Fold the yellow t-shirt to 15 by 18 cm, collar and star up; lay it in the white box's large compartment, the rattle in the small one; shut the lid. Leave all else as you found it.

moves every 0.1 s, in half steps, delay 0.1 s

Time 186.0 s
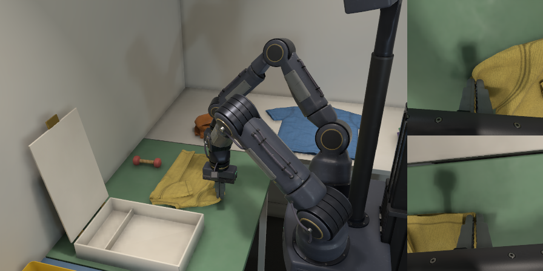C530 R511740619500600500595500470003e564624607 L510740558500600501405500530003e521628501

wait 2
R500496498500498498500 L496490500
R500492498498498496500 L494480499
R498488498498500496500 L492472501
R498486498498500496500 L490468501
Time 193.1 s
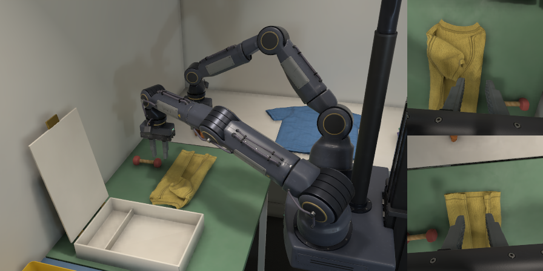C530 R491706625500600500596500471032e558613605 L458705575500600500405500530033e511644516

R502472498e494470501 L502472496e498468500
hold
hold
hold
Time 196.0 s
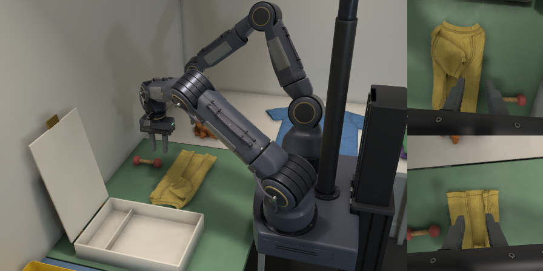C530 R491701625500600500596500471032e551594610 L458700574500600500405500530033e492613509

R534498488 L534496488 B517500500
R533498490 L531498489 B516500499
R531498489 L531498489 B515500500
R529498489 L531498489 B515500500
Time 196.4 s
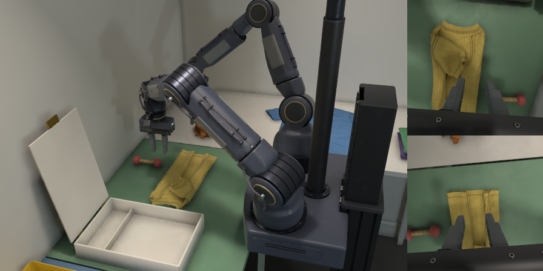C530 R491702625500600500596500471032e550592612 L458700575500600500405500530033e488609509

R527498489 L527498489 B514500500
R525498491 L525500489 B513500500
R525498491 L525498491 B512500500
R523498490 L523498490 B512500500
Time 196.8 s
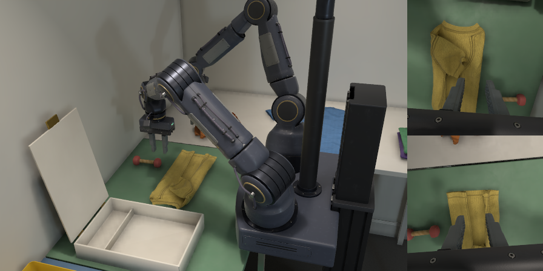C530 R491702625500600500596500470032e548590613 L458701575500600500405500530033e484606509

R521498492 L521498492 B511500500
R517498494 L517498494 B509500500
R517498494 L517498494 B507500500
R515498494 L515498494 B506500500
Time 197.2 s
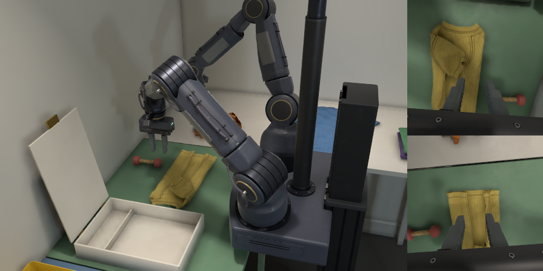C530 R490702625500600500596500471032e547589613 L458700575500600500405500530033e481604510

R511498495 L511500493 B505500500
R509498495 L507500495 B504500500
L506498497 B503500500
hold
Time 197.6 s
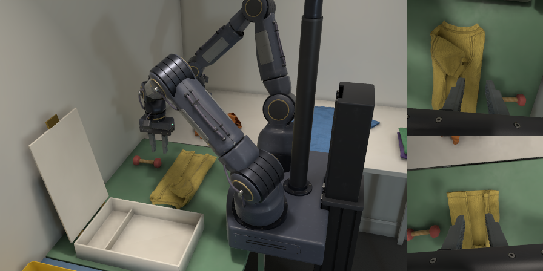C530 R491702625500600500596500470032e546588614 L458701574500600500405500530033e480603510

R502498498
hold
hold
hold
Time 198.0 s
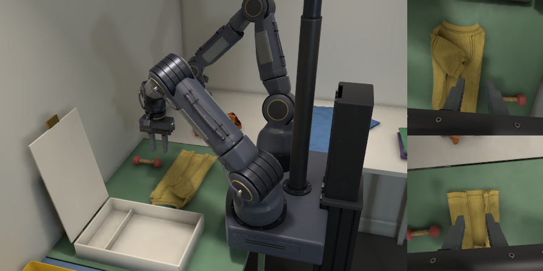C530 R491701625500600500596500470032e546588614 L458700575500600500405500530033e480603510

R489498489500488500500 L507500491500488500500
R478498480500476500500 L516500482502474502500
R469498474500470498500 L521498476502470502500
R465498472498470498500 L523498472502470502500
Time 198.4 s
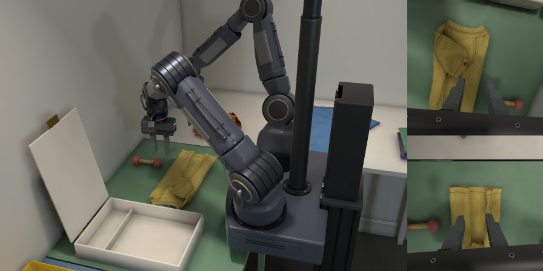C530 R487702623500600500598500481032e545589614 L460701572499600501402499519033e481601509

R457500471498470500500 L528500469502470502500
R455500469498472500500 L530502465502470502500
R456498465500472500500 L530500465502470500500
R452498463500470500500 L530500465502470500500
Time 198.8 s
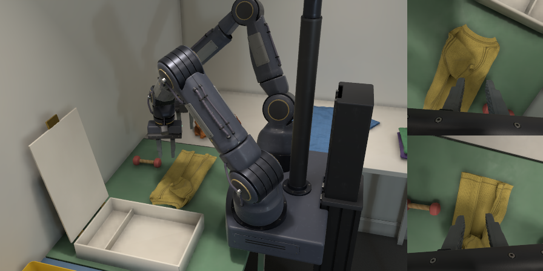C530 R478702617502600499600498503032e537591614 L465701566498600502400498497033e486596505

R452498461500470500500 L530500465500470500500
R454500459498470500500 L528502467500470502500
R460500457498470500500 L526502469502470502500
R465500456500472500500 L523502470502470502500
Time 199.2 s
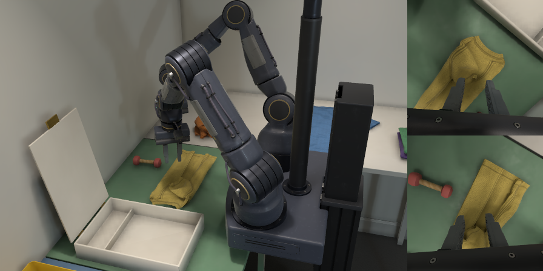C530 R468702609502600499597498525032e529594614 L471701559496600502403497474033e491592502

R469498452500472500500 L521500474502470502500
R475498451500470500500 L517502478502470502500
R482502448498470500500 L514506481502470500500
R484506444498472498500 L512508485502470500500
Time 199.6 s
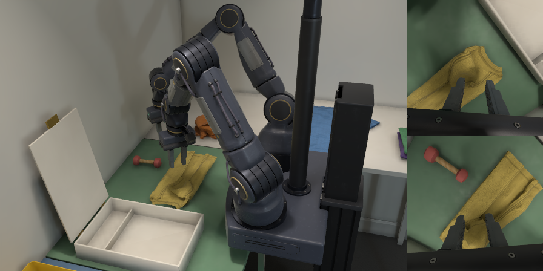C530 R461702599503600499589498545032e523597612 L475702554494600502412496453033e496589500

R484512440498472498500 L508512485502470500500
R483518436498470500500 L507518487502470500500
R481520432498470502500 L507522487502470500500
R482524430498470500500 L509524487502470500500
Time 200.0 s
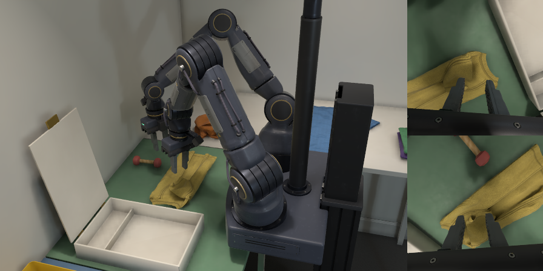C530 R457705586504600499577498564032e516600609 L476705551494600502424497435033e498588501

R482528430498470500500 L507526487502470500500
R482528430498472500500 L505528489502470500500
R483528436498472500500 L507528491504470500500
R485528436498470500500 L507528491504470500500
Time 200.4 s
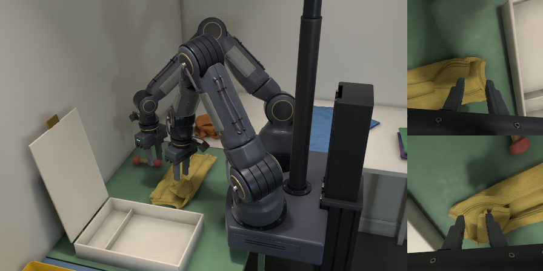C530 R453711571505600498562498579032e507605603 L477711549493600502441498419033e499589505

R486526442498470500500 L505526490502470500500
R487522450498472500500 L505520492502472500500
R488518459498472500500 L505518494502470502500
R492514467498472500500 L504514496502472502500
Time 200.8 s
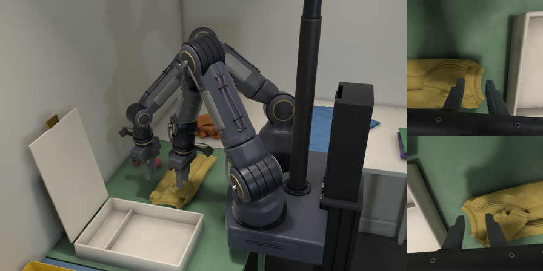C530 R450717560507600498543499590032e499612597 L478717547492600503460500408033e500590510

R498506482498482500500 L504506496502484500500
R501500494 L502500498
hold
L502498500500500500500
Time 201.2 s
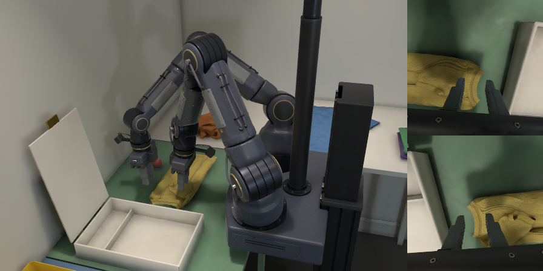C530 R449718556507600498533499594032e496614596 L479718547492600503470500405033e502591513

hold
hold
R502500500 L502500500
R502500502 L502500502
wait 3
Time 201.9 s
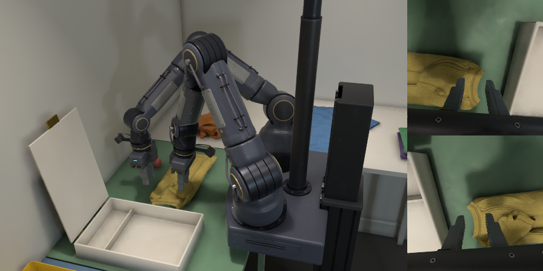C530 R449718557507600498533500594032e496615596 L479718547492600503470500405033e502591513

R504514500502500500500 L502514502502500500500
R508530503504500500503 L501530506504500498503
R511542505506500499500 L499542508506500499500
R511546505506500499504 L499548510506500499500
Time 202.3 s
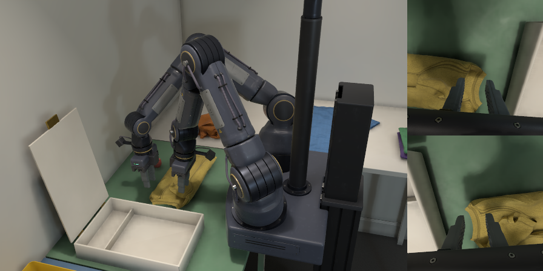C530 R450722557507600500533498594032e495616595 L479722548492600505470502405033e500592515

R510546503506500499500 L499546506506500499500
R508540503506500499500 L500540504506500499500
R506532501 L502532502
R502526500 L502526500
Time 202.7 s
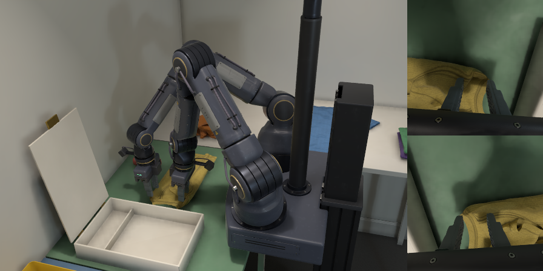C530 R451732558509600504533493594036e492620592 L478732550494599509470507405036e494599521

R500522500 L502522500
R502520500 L502522500
R502518498 L502520500
R502516498 L500516500
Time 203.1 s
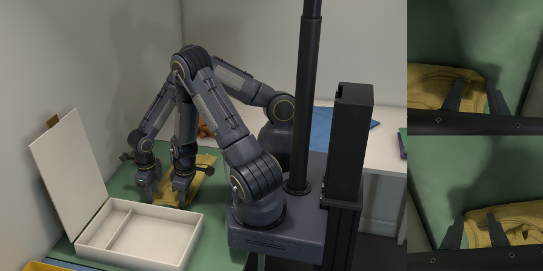C530 R451737558509600504533493594036e490623591 L478737550494599509470507405036e492603526

R500514498 L500512498
R502510500 L500508500
R502504500 L502504500
L502502498
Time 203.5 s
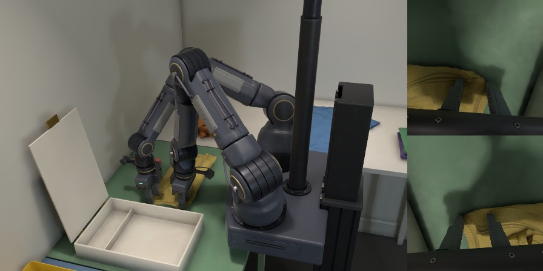C530 R451740558509600504533493594036e488625591 L478740550493599509470507405036e491605528

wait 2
R504502502500500500493 L504502500500500500494
R504502504500500500490e500498496 L504502502500500500490
R503502506 L504502502500500500490
R504502504500500500490 L504502504500500500490
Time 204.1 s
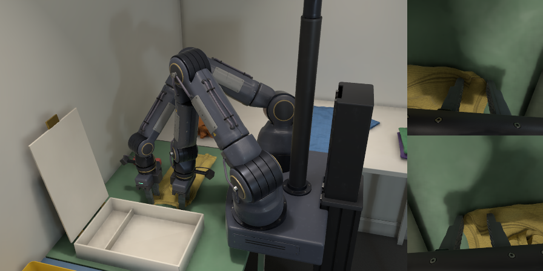C530 R451740558509600504533493594035e489625590 L478740550494599510470507405035e491605528

R504502502500498500495 L504502502498500500495
R504502504500498500490 L504502502498500500492
R504502504500500500496 L504502502
R502502504500500500497 L504504502500500500497
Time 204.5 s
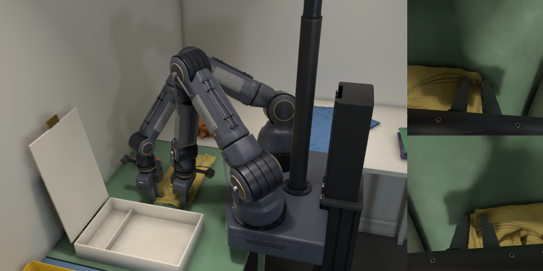C530 R452740559509600505533493594016e489625591 L478740551494599510470507405018e491605528

R504502504500500500492 L504504504
R504502504500500500495 L504504504500502500496
R504502504
R503502506500500500491 L504504502500500500494
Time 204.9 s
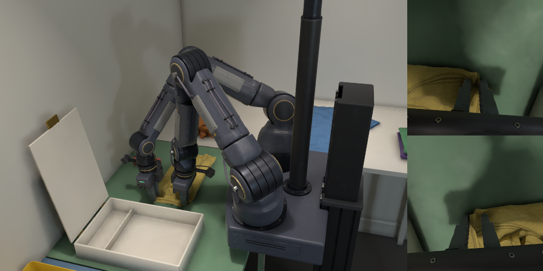C530 R452740560509599505533493594018e489624591 L479740552494599510470508405012e492606529

R503504506500500500495 L505504507500500500494
R503502506500500500494 L506504505
R503502506500500502495 L504504504
hold
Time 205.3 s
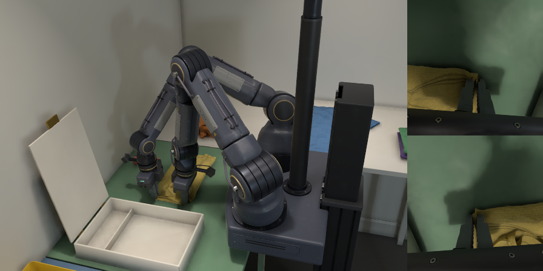C530 R452739561509599505533493594004e489624592 L479739553494599510470508405006e492606529

R502504502500500500500 L504504500500500500490
hold
hold
hold
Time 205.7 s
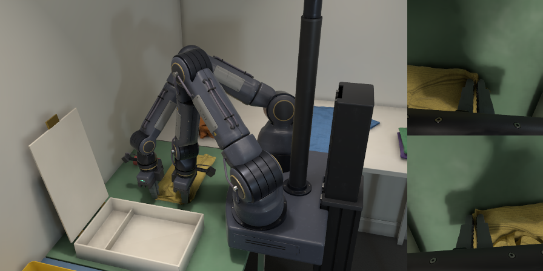C530 R452740562509600504533493594005e489624592 L479739553494599510470508405005e492606529

hold
R504492504 L504492502498500500500
R503478506498500502500 L505480507496500502500
R505466509 L505468509496500502500
R505460509498500502500 L505460509
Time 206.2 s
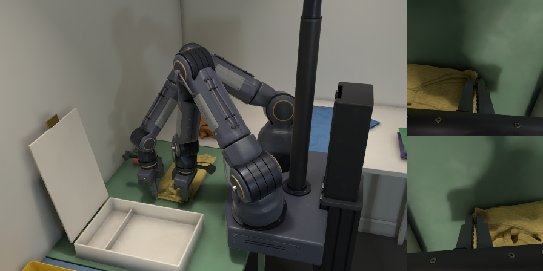C530 R453737563508600503533494594005e491622593 L479737554493599508469506405005e494604529

R505458511496500502500 L505456511498500500500
R505456513 L506456515496500502500
R508454519496500500500 L510456519
R510452523496500500500 L512454523496500502500
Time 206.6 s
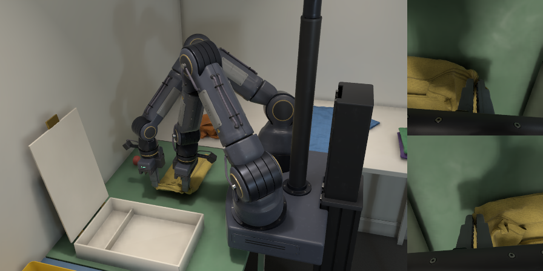C530 R454728565507600501533496594005e495617598 L480728557493600506470503405005e499599525

R510452533496500502500 L513452532496500502500
R512454538496500502500 L514452538496500502500
R514456542496500502500 L514456542496498502500
R516462542496500502500 L514464542494498501500
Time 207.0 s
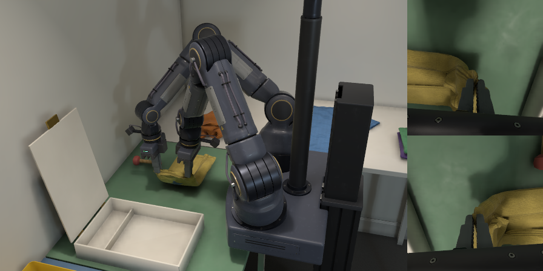C530 R456718573507600498533500594005e503610605 L483718564491600503470500405005e505594523

R515470544494500501500 L515470544494500501500
R517476546494500501500 L517474548494500501500
R517480550494500501500 L517480548494500501500
R516482552492500503500 L519482550494500503500
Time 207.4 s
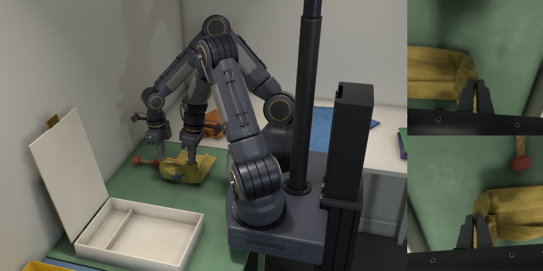C530 R459712582505600494533504594005e511606613 L486712574490600498470495405005e510594526

R518486552492502503500 L518486552492500503500
R518490552494502503500 L518492552492500503500
R516496554494500501500 L518498552494500501500
R517504550492500501500 L518504552494500501500
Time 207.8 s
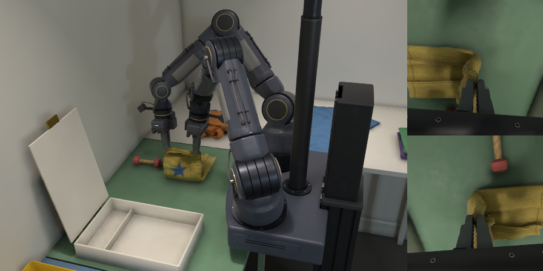C530 R463709594503599488533510594005e519604621 L489709586488599492470489405005e514598534

R516510552492500503500 L518512552494498503500
R516516552494500503500 L519516550494498503500
R517518550494500503500 L517518548494500503500
R515520546494500501500 L515520546494500501500
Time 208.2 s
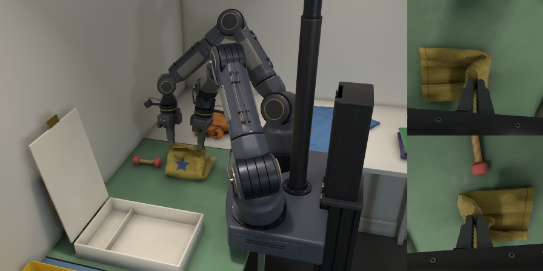C530 R466712606502598482533516593004e525606628 L493712597487598487471484406005e518606543

R516522542494500501500 L516524542494500501500
R514526540494500503500 L514526540494500501500
R514530540494502503500e516532540 L516530540494500503500
R514532538494502501500e517540546 L514532538494500503500
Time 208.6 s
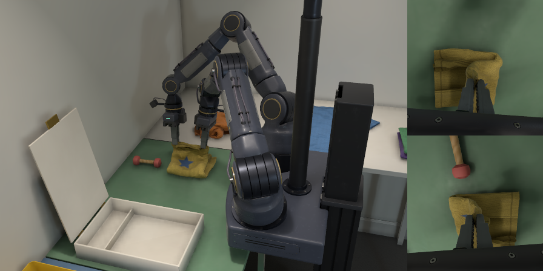C530 R469718615500597477533521592004e529609634 L496718607486597482472479407005e520617552

R511528531494500501500e517542544 L513530532494500501500
R508522523496500504500e518538536 L510522523496500502500
R505512511498500502500e512524523 L505512511
hold
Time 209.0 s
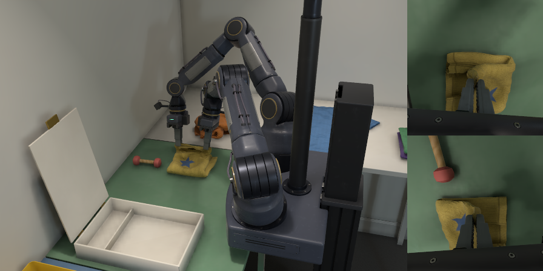C530 R471724622499596473533526591004e533617643 L498724614484596478472474408005e521628558

R500498498
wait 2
L502498498
hold
R500496496
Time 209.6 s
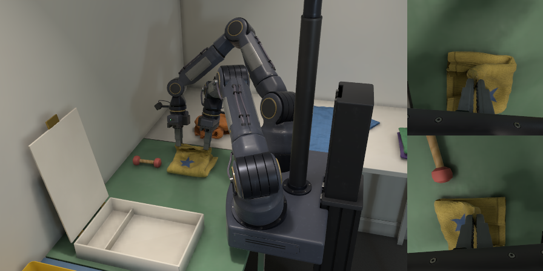C530 R471724622499596473533526591004e533618644 L498724614484596479472475407005e521629559

hold
hold
hold
R503514506498500502500e504522515 L503512506498498500500
R504528515496500502500e509540529 L506526515496498502500
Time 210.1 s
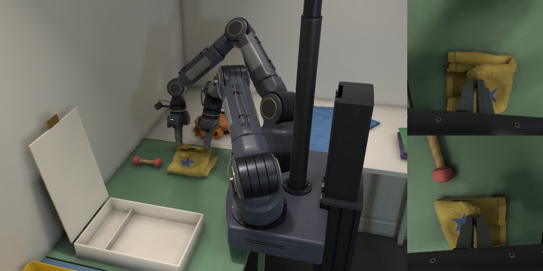C530 R471724622499596473533526591004e533618643 L498724614484596479472475407005e522629559

R506530517e511544531 L506532515496500502500
R505524511e509536525 L507524511
R504518504e504526515 L505518507
R504512504 L504512504
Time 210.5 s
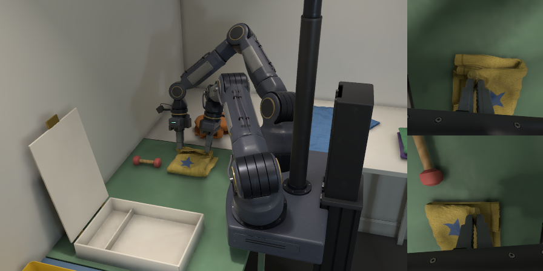C530 R472730625498596471533528590004e535626649 L499730617483596476472472408005e522637562

hold
hold
R500498498
hold
hold
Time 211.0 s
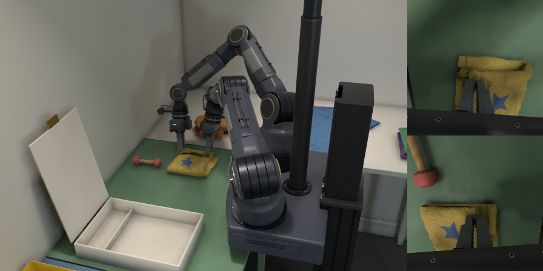C530 R472731626498596472533527590004e535628650 L500731618483596476472473408005e522639563

hold
L500498496
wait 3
R500500498502500500510 L502500496502500498510
R502500500504500498519 L502502498504500498520
R503500506506500499500 L504502504506500499500
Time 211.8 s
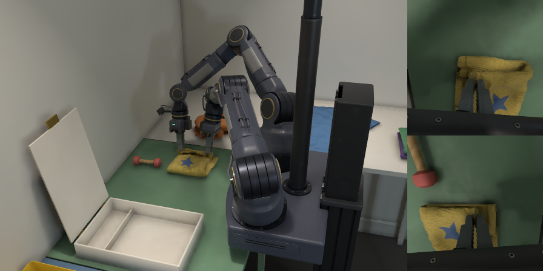C530 R472732626499596472533527591004e535628650 L499731618484596477472474408005e522639562

R505502513508500499531 L507502511508500499532
R507502513512500497500 L506500515510500497500
R505500511515500496512 L505498513513500495513
R505498511515498496500 L503498510515502496500
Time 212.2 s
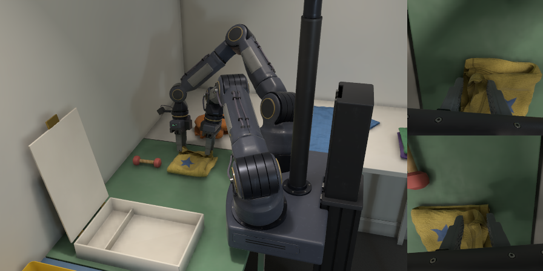C530 R473732629500598479533519592042e534626648 L501732621486598483472480406043e522637562

R505498511513498495500 L505498509515502496500
R507498511513500495500 L505500511515500496500
R507498513514500498500 L504498515515500496500
R508498519512500497500 L508498517512500497500
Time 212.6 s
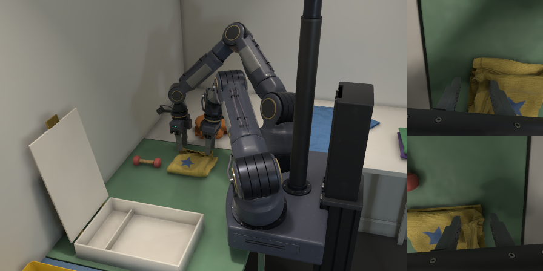C530 R474732632504599489533509594044e531623646 L501732623489599494470491405045e520634560

R508496523510500497500 L510496521510500497500
R509494525508500497500 L509494525508500497500
R510492523508500497500 L507492525508500497500
R508484519 L508484519
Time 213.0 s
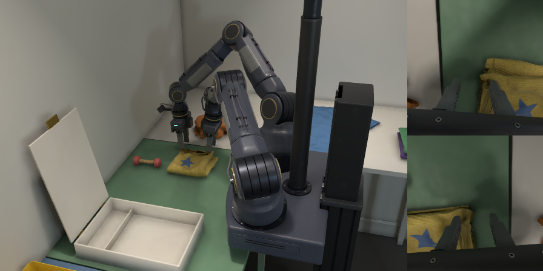C530 R476732637506600496533502594044e531621644 L503731628491600501470498405045e519633560

R505474513 L507474511
R502460502 L504460500
R499448490 L499448490
R493440471 L495440471
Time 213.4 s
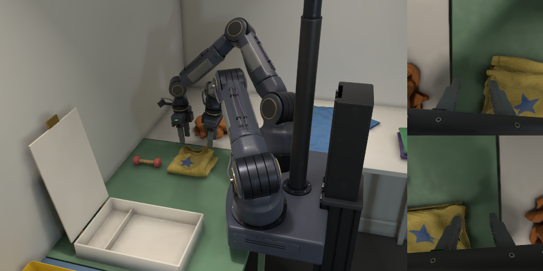C530 R476725639506600497533500594044e533618643 L504725631492600503470500405045e520632560

R485440454 L491440453
R480446440 L485446438
R481456436 L481456434
R483470438 L483470436
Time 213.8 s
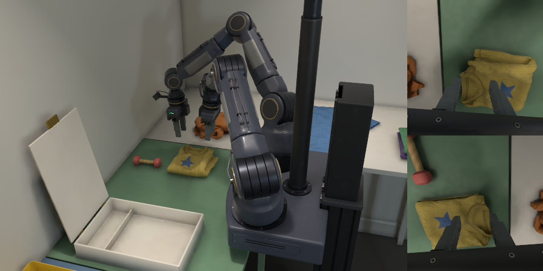C530 R473714629506600497533500594044e534612638 L501714620492600503470500405045e519618553

R486482444 L486482444
R492492463 L490492465
hold
L502500496
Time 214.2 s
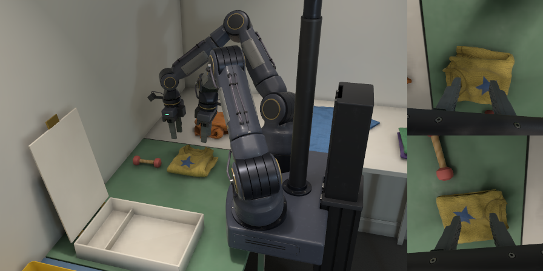C530 R470710620507600497533500594044e531609635 L498710611492600503470500405045e517609545

hold
hold
R500498498502500500500 L500498498
R500498498502500500503 L500498498500500500503
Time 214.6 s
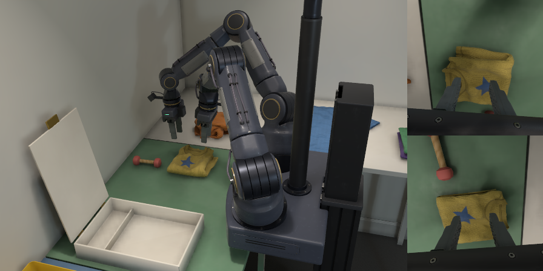C530 R470711620507600497533500594044e531609635 L498711611492600502470500405045e517609545

R502506502496500502500 L502506502496500502500
R505516511490500503505 L505516511489500505505
R510526519485500504500 L510526519485500504500
R511532525483500506507 L512534523485500504500
